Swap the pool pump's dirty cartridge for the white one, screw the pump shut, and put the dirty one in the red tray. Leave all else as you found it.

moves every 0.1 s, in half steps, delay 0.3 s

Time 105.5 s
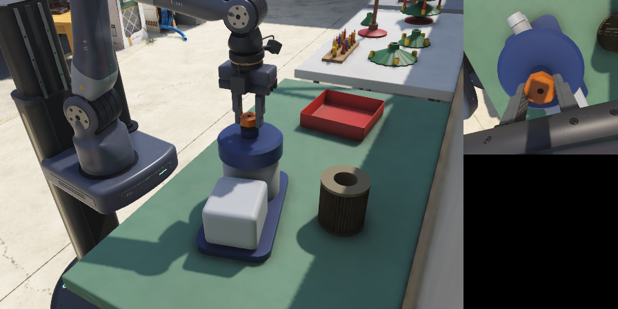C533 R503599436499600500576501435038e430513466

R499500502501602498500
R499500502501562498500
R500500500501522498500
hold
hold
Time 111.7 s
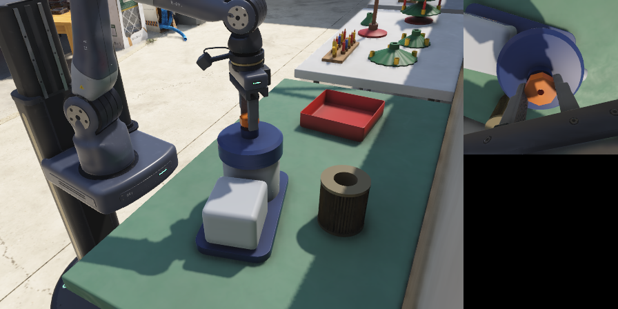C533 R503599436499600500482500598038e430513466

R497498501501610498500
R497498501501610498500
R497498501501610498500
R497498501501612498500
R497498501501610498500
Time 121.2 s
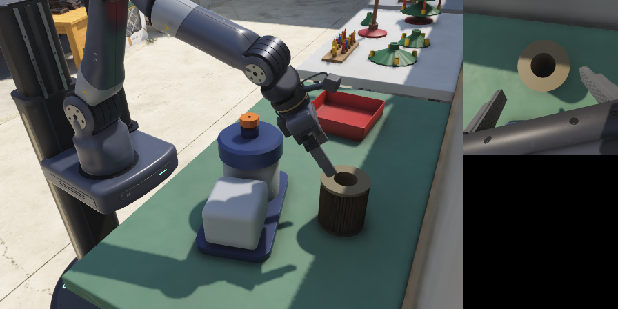C533 R544609409554584492488499401110e448523451

hold
R498498499
hold
R499500502
R512508508
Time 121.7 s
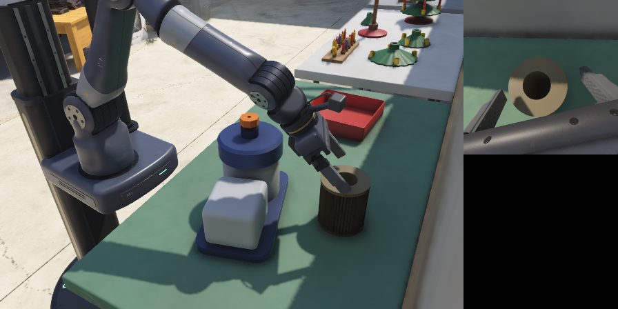C533 R548613407561579490483500401110e450525450

R522520513500498500500
R517532511
R504536504
R498532499
R498522499
R498510499
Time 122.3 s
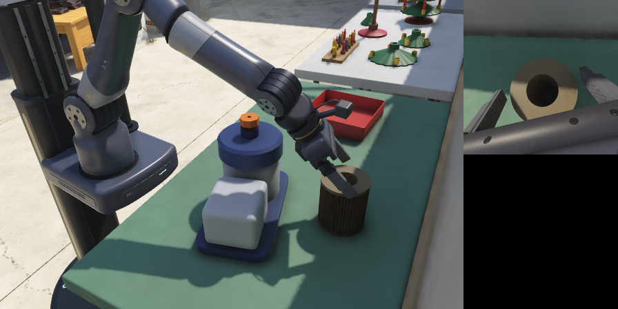C533 R552620409561579490484500401110e455528449

R497502501
hold
R497496501500498500460
R498498499500498500460
R498498499500500500460
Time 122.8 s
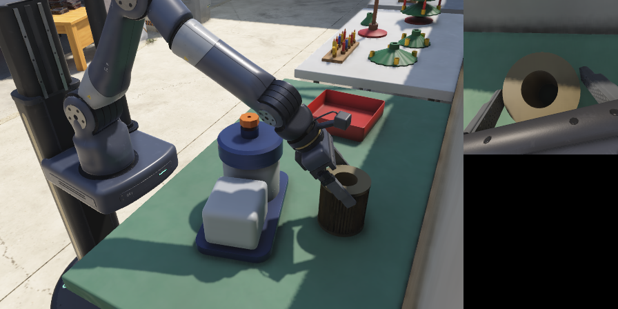C533 R552623408561579490484500401110e456529448

R497498501500500500460
R497498501500500500490
R498498499500500500490
R498498499500500500490
hold
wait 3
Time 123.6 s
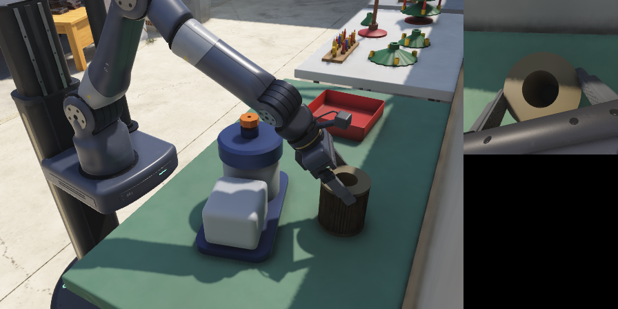C533 R552623408561579491485500401098e456529448

R500476513500498500500
R504454531500492500500
R514448561499486497500
R522456589499484497500
R525464606500482500500
R525470611500480500500
R524476608500480500500
R524478608503482499500
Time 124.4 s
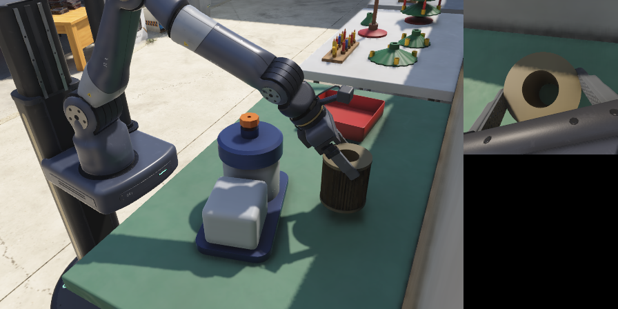C533 R556613424562579496495499400098e453524457

R526482609501482498500
R526484609500480500500
R523484610500480500500
R523486610500482500500
R524488608501482498500
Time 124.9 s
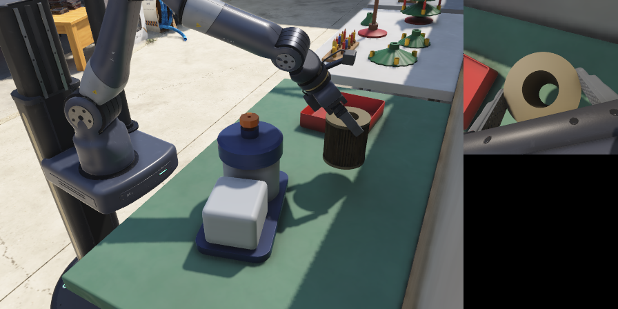C533 R564607454561579508513499401098e455524466

R524490608503480499500
R524490608500480500500
R523490610500482500500
R521492609501482498500
R523494606501482498500
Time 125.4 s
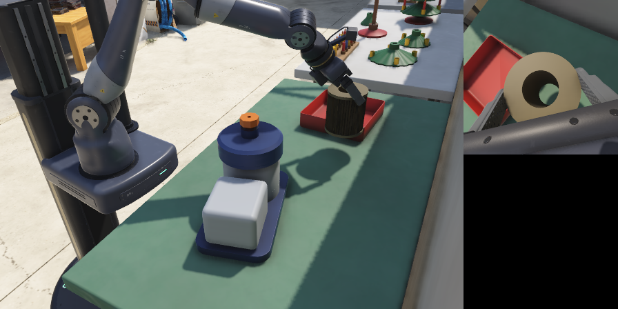C533 R571605484558579519531500405098e460527476

R521498600501482498500
R519500588500484500500
R512500564502488501500
R506502537503494499500
R501500516501496498500
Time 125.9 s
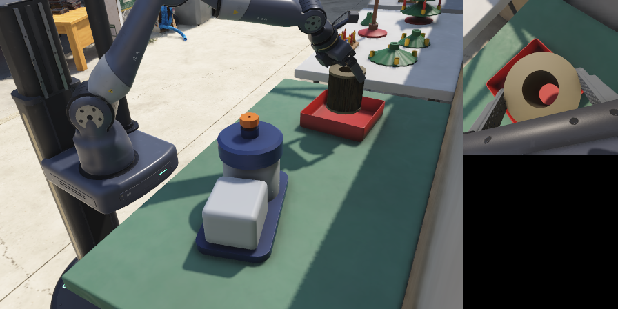C533 R578604513555579528546499411098e468534486

hold
R498498499
hold
hold
hold
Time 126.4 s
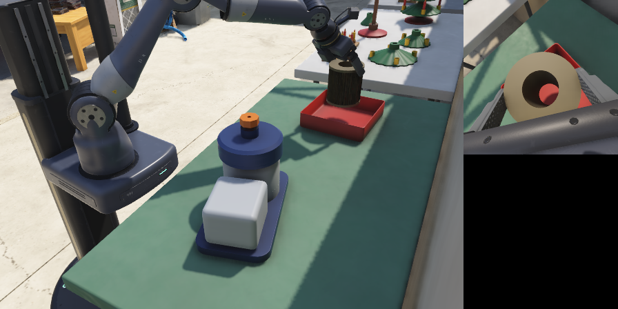C533 R580605521553579531551500414098e469536488

R496496498
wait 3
R506512496
R513530493
R510548494
R502556496
R498552499
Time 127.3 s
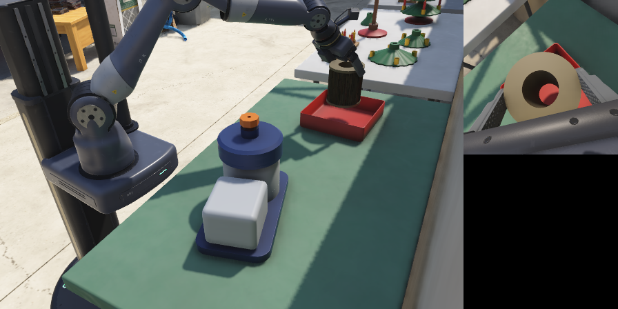C533 R581606520553579531551500414098e470536488

R498540499
R496528500
R496516500
R498506499
R498502499
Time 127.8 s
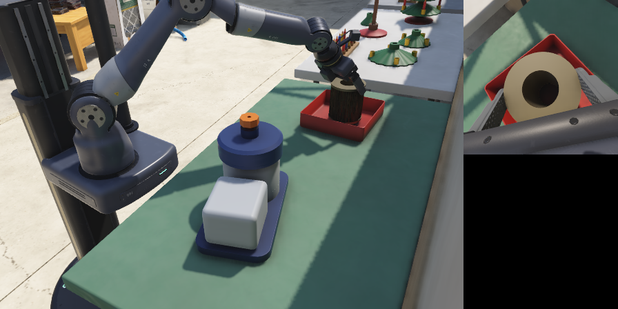C533 R583621520553579531551500414098e475542488

hold
hold
R498504499500502500512
hold
R498502499500500500500
hold
